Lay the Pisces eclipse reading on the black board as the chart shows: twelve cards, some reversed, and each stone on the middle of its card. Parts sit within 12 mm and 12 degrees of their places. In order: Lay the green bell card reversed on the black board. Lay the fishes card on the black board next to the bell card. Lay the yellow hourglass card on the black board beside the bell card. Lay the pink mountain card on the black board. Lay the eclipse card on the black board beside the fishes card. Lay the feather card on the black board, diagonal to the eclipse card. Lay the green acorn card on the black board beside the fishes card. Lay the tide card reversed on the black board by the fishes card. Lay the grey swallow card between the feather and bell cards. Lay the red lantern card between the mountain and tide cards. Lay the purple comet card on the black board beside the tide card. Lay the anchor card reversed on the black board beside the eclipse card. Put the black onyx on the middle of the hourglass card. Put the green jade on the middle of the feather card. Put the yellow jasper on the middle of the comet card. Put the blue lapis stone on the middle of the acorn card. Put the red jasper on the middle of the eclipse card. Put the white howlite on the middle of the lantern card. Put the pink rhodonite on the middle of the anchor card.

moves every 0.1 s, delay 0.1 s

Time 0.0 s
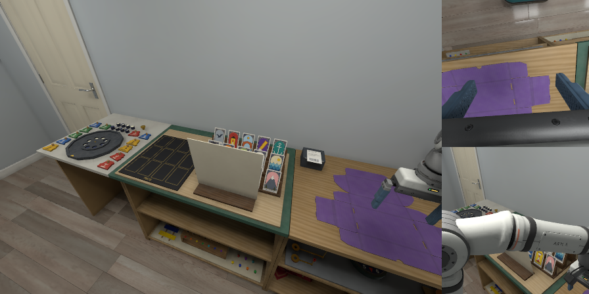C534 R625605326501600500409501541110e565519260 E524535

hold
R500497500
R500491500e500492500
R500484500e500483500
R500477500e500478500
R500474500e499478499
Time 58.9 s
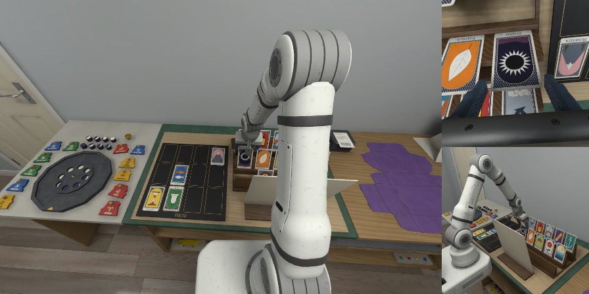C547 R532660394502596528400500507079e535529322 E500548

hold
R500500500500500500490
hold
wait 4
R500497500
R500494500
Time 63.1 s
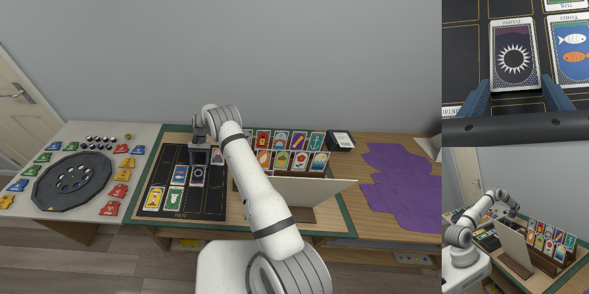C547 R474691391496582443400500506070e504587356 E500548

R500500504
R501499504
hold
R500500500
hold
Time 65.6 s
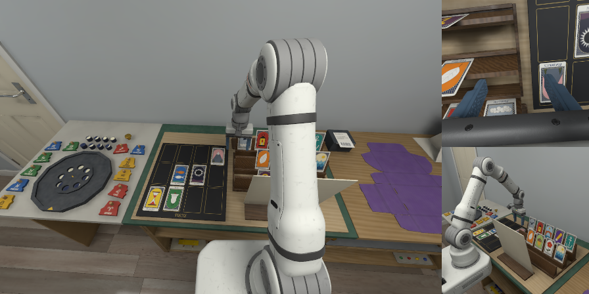C547 R529654390500600500400500507079e534531324 E500548

R560492498519500498500
R553493498517500498500
R539494499513500499500
R525496500508500499500
R512498500
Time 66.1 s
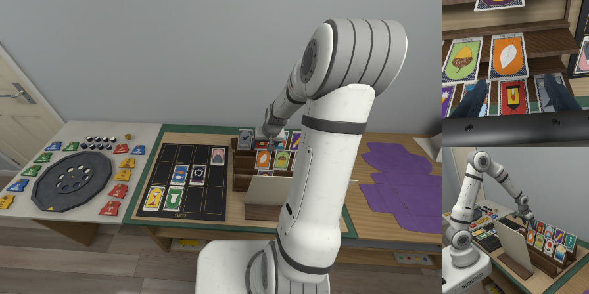C547 R553650389502596527400500507079e545524313 E500548

R504500501501500499500
R500500500
hold
hold
hold
R500506502
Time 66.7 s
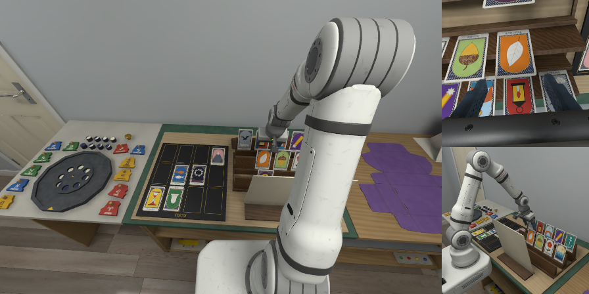C547 R554650389502596528400501507079e545524313 E500548

R500512504
R501517505500500501500
R501519505
R501516504
R500511503
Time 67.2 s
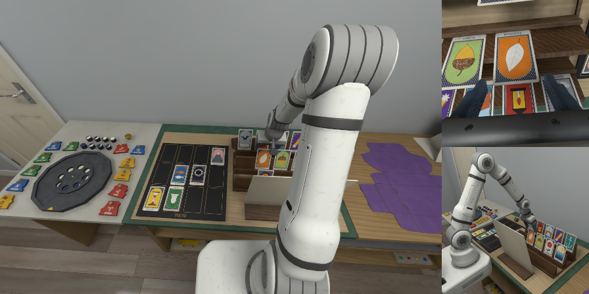C547 R555658391501596528400500507079e546528320 E500548

R499505501
hold
hold
hold
R501500500499500500490
hold
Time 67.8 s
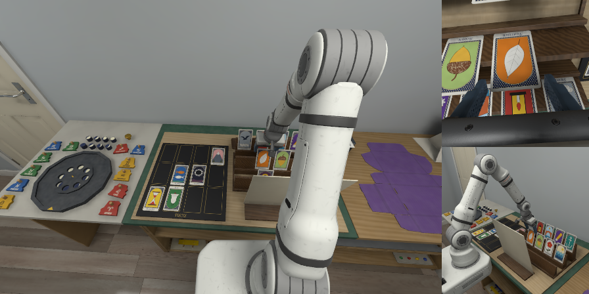C547 R555660392502596528400500507079e547529321 E500548

R500500500
hold
hold
hold
R500498500
R500494500
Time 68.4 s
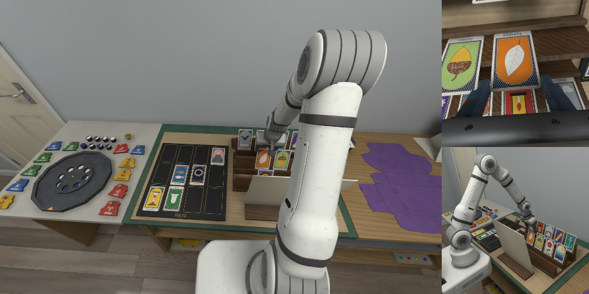C547 R555660392502596527400500507070e546529321 E500548

R496488500499500500500
R489482500495500500500
R477480500490500501500
R464480500484500501500
R455487494480500501500
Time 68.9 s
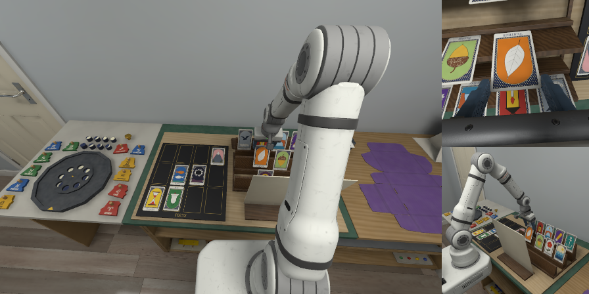C547 R547652392501599517400500507070e542527319 E500548

R449497487477500501500
R448508478477500502500
R449517472478500502500
R452523467479500501500
R456528464481500501500
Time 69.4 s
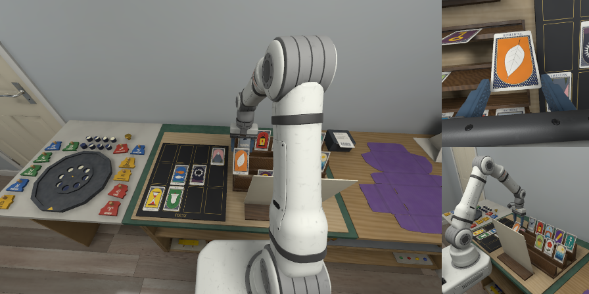C547 R521655382499597476400501507070e529536330 E500548

R461532461483500502500
R465534460485500502500
R469534461487500501500
R472532464489501501500
R478525471491501501500
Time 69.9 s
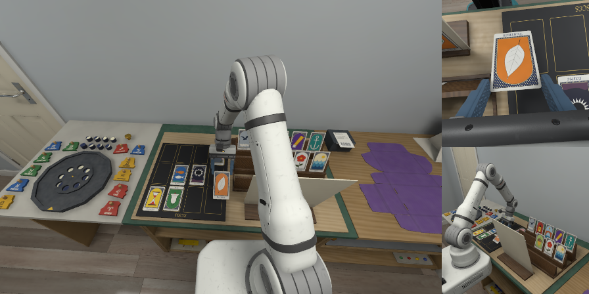C547 R501672361498586449400501506070e516548339 E500548

R486517481494500501500
R492510489496500501500
hold
hold
hold
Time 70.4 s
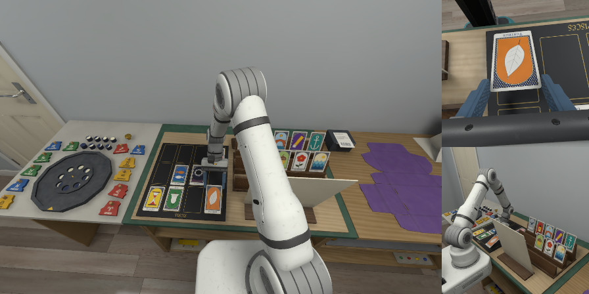C547 R495679354496582442400500507070e513552341 E500548

hold
R500505501
R501511503501499500500
R501516506
R500517508
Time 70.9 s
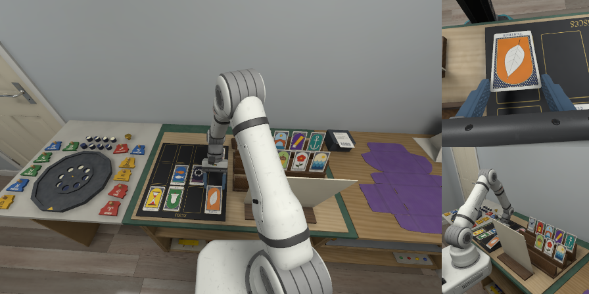C547 R495683355497582443400500506070e512555344 E500548

R500517507
R500516505
R501513503
R501510502
R500505502
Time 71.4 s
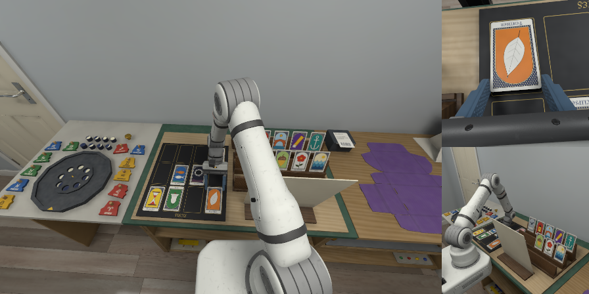C547 R495691358497582443400500506070e512562348 E500548

hold
hold
hold
R500500500500500500509
hold
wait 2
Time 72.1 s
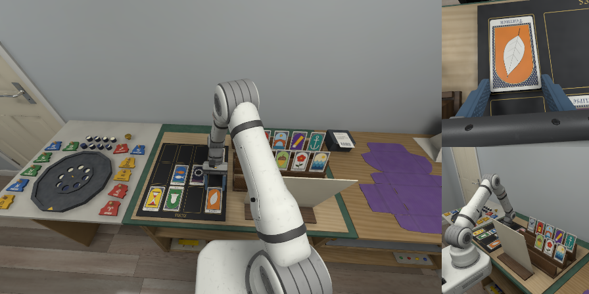C547 R495691358497582443400500506078e511563348 E500548

hold
hold
R500497499
R501493500
R504486501502500500500
R509475503503500500500
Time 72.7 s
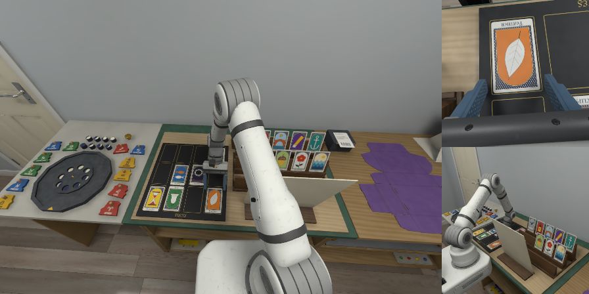C547 R496688358497583444400500506079e512560346 E500548

R515464505505500500500
R522457508507500500500
R529457510509500500500
R537462513512500499500
R544471516514500499500
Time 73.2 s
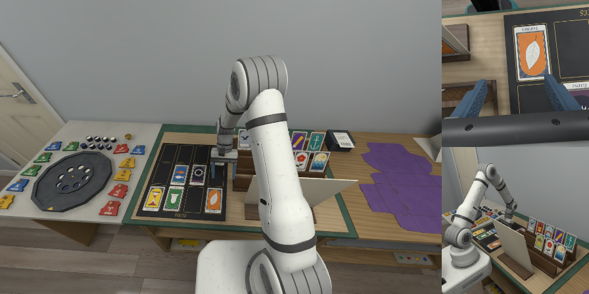C547 R510667363497590457400500506079e524540334 E500548

R550480518516500499500
R555486520518500499500
R557488521519500498500
R557488521519500498500
R557488522519500498500
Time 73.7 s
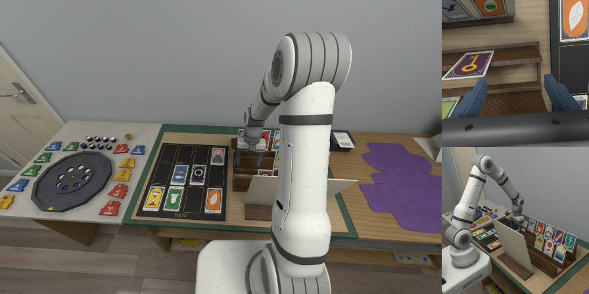C547 R539659374498599489400499506079e539529321 E500548

R558488522519500498500
R558488522519500499500
R555488521518500499500
R550489519516500498500
R540492515513500498500
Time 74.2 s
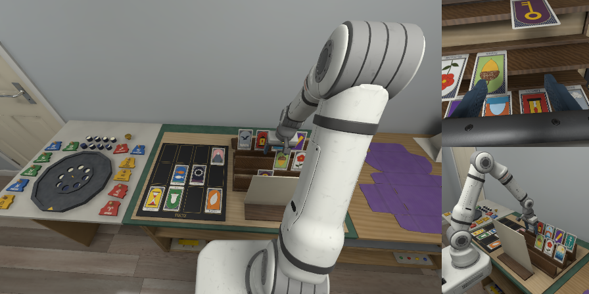C547 R569652385501598522400499506079e552525313 E500548

R528494511510500499500
R516496506506500499500
R506499503
R501500501
hold
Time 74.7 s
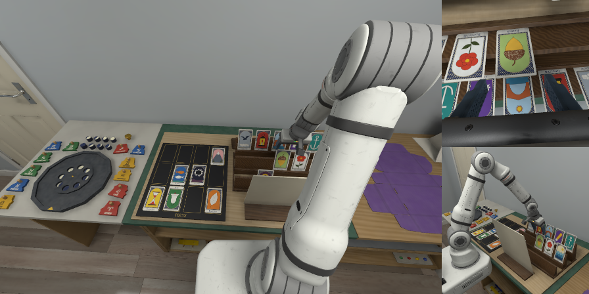C547 R577650388502595531400500506079e556525312 E500548

hold
R500506501
R500512503500501501500
R500517505
R500519506
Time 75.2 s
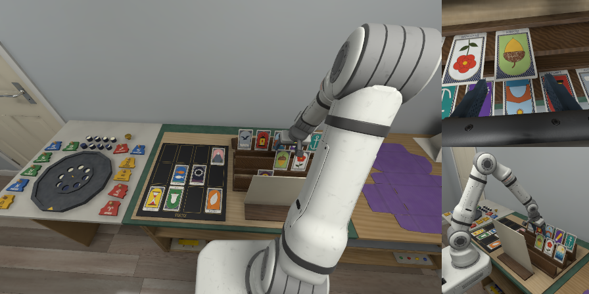C547 R577655389501595531400499507079e557527315 E500548

R500516505
R500511504
hold
R500501500
hold
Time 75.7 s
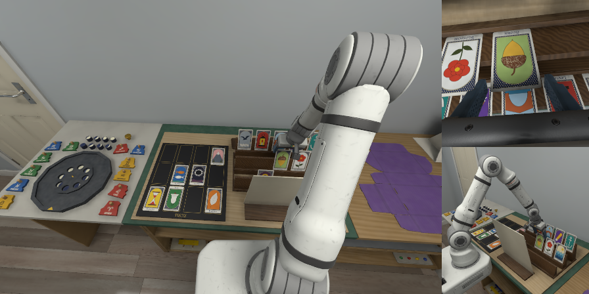C547 R577660391501595531400499507079e558530320 E500548

hold
R500500500500500500490
hold
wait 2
R500498500
R500494500
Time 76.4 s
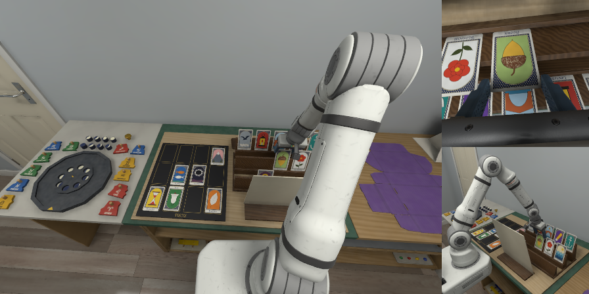C547 R577660391501595531400499507070e558530320 E500548

R494490499499500500500
R485488499498500500500
R471491499496500500500
R456497499494500500500
R444503499493500500500
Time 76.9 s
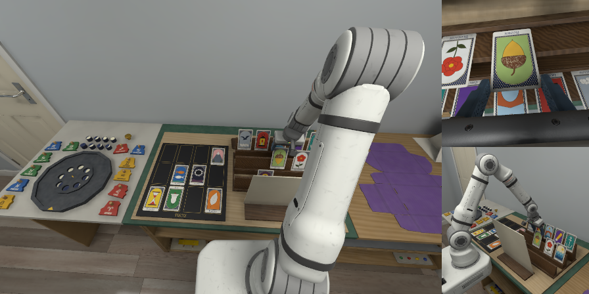C547 R568656390501596527400499507070e551527318 E500548

R437506499492500500500
R434508498491500501500
R433508498491500501500
R433508498492500501500
R433508498492500501500
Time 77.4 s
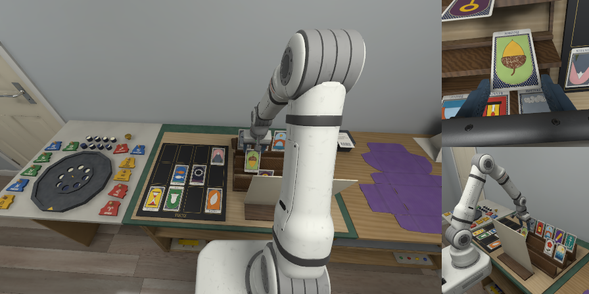C547 R533659390501599512400500507070e534531323 E500548

R434508498491500501500
R434508499491500501500
R433508498491500501500
R433508498491500501500
R433508498492500502500
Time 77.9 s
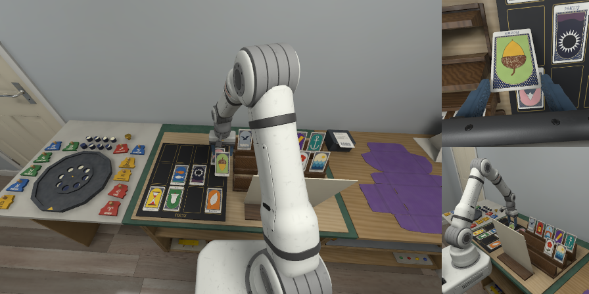C547 R497663389501600496400501507070e515540331 E500548

R433509499492500502500
R434509499491500501500
R434509499491500501500
R433510498492500502500
R434511498492500502500
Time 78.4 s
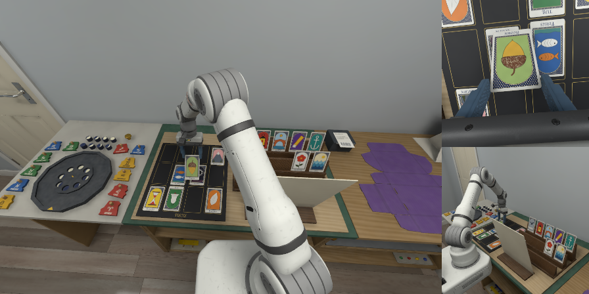C547 R461668388500598480400501507070e496556336 E500548

R437510499492500501500
R442510499492500501500
R454508499494500501500
R469505500496500501500
R483502500
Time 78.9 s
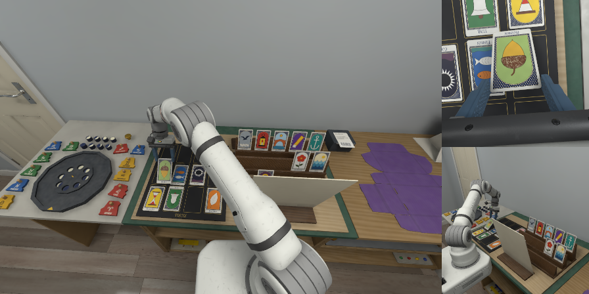C547 R431673387499594467400501506070e482579340 E500548

R493501500499500501500
hold
hold
hold
hold
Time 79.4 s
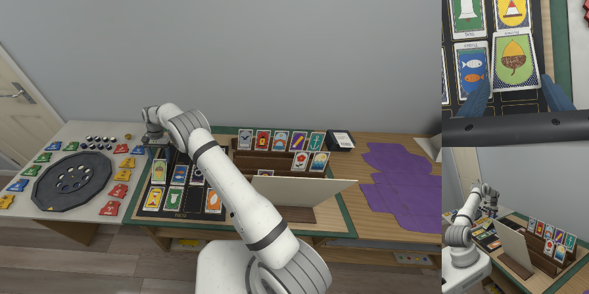C547 R428674387499594466400501506070e481581340 E500548

R499505503
R499511507501500501500
R500516511
R501518512
R501519512
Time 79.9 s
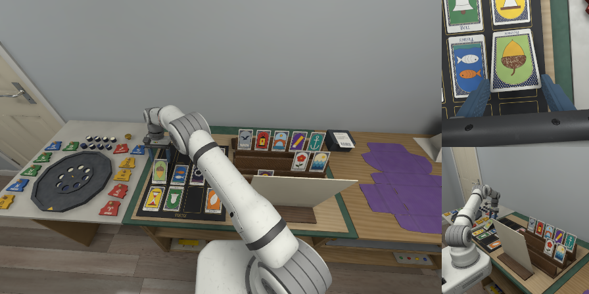C547 R428679391498594466400500506070e480588343 E500548

R501520510
R501520508
R501519507
R500515505
R500511503
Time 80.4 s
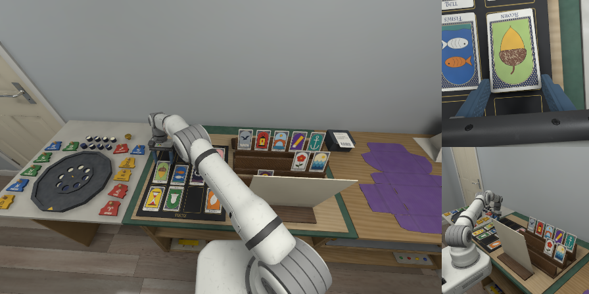C547 R429689396498594466400500506070e480601346 E500548

hold
hold
hold
hold
R500500500500500500509
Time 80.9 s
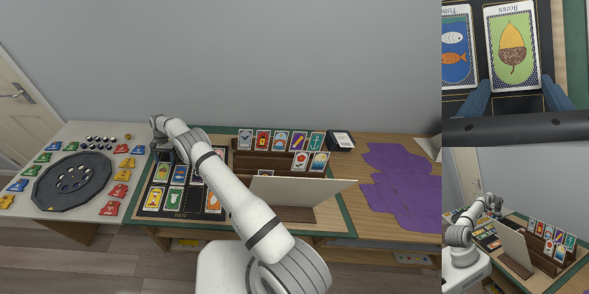C547 R428691396498594466400500506070e480602346 E500548

hold
hold
hold
R500499500
R501496499
R504492499
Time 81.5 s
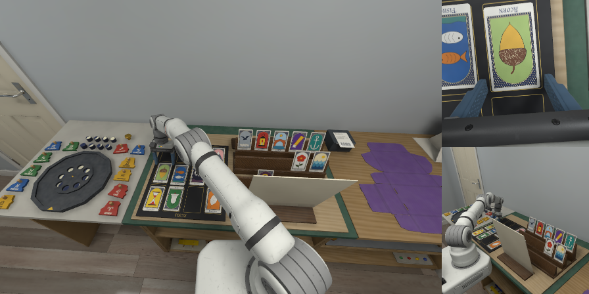C547 R429691396498594466400500506079e480601346 E500548

R515486499502500500500
R528483499503500500500
R544480497505500500500
R557481496506501499500
R563481496506500499500
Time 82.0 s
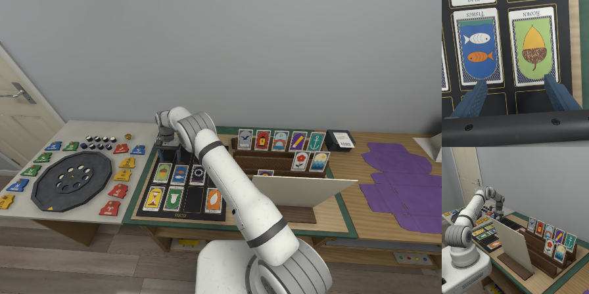C547 R443683395498596472400499506079e490576344 E500548

R565483496507500499500
R566483496507500499500
R566483496507500499500
R566483496507500499500
R566483496507500499500
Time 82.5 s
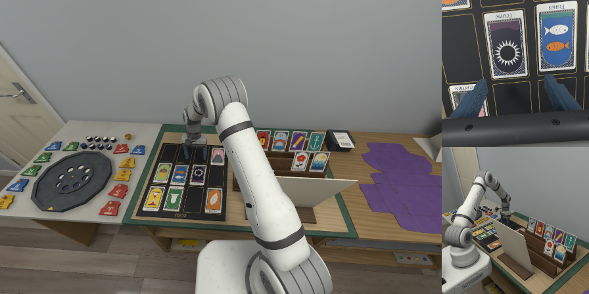C547 R479674393498599485400499507079e509551339 E500548

R566482496507500499500
R566482496507500499500
R565483497506500499500
R565483497506500499500
R565483497507500499500
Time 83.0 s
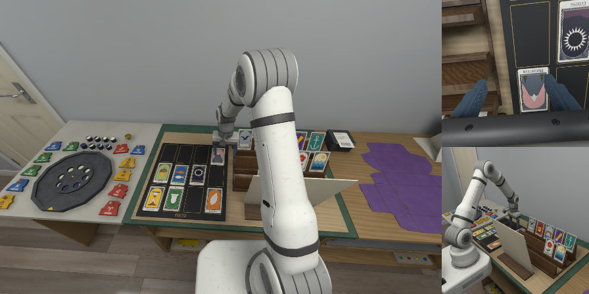C547 R514664391499600498400499507079e528536330 E500548

R566483496507500499500
R566482496507500499500
R565482497507500499500
R565483497507500499500
R566483497507500499500
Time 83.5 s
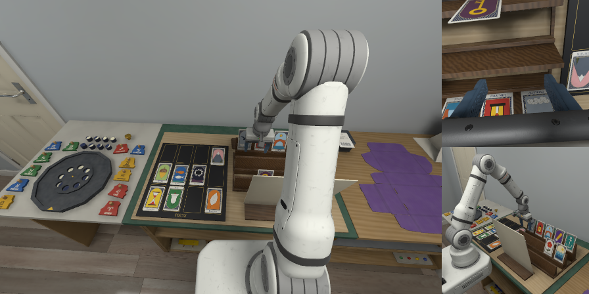C547 R550655389500599511400499506079e546528319 E500548

R566482497507500499500
R565483497507500499500
R565485496507501499500
R565489497507501499500
R566497497507500499500
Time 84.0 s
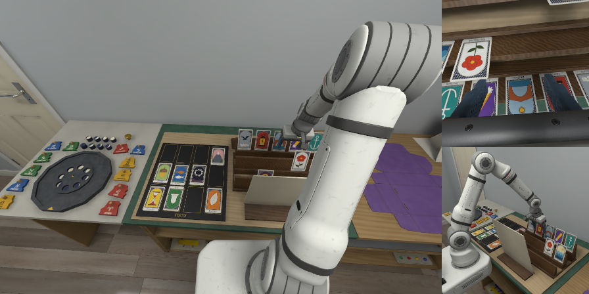C547 R585646386501597524400499507079e560525311 E500548

R565505497507500499500
R560510497507500499500
R552511497506500499500
R538509498504500499500
R524506499503500499500
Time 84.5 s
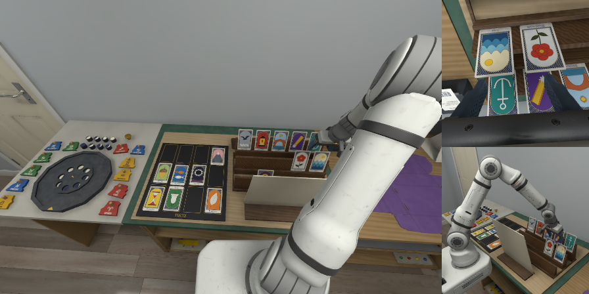C547 R617650385502593536400499507079e576531311 E500548

R511503500
hold
R500500500
hold
R500501500
R500505502
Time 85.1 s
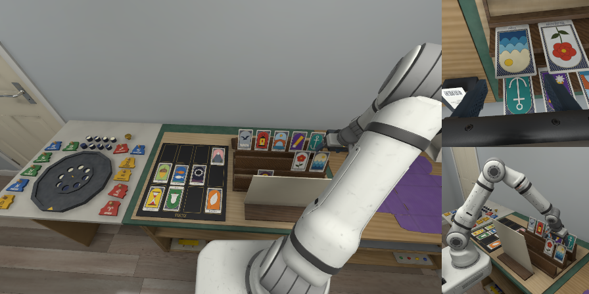C547 R622651384502593537400500507079e578532312 E500548

R500511504
R500516506
R500518506
R500515505
R500510504
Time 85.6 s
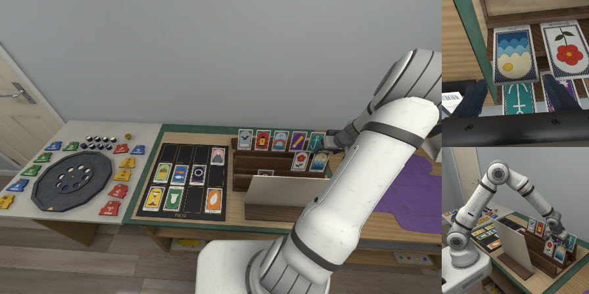C547 R622658387502593537400500506079e580536317 E500548

R500505502
hold
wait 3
R500500500500500500490
hold
hold
